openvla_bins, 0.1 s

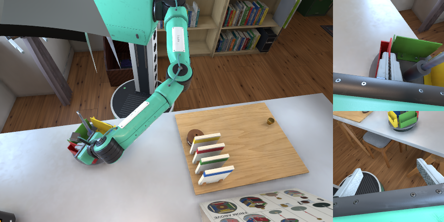R -640 -320 872, 67 73 12, -62 64 -45, 110. L -345 142 719, -77 8 64, 38 -74 56, 2. Base. Camera 790, 3 -59 -80

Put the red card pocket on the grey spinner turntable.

128 128 128 128 128 128 255 128 129 129 128 128 128 0 128 128 128
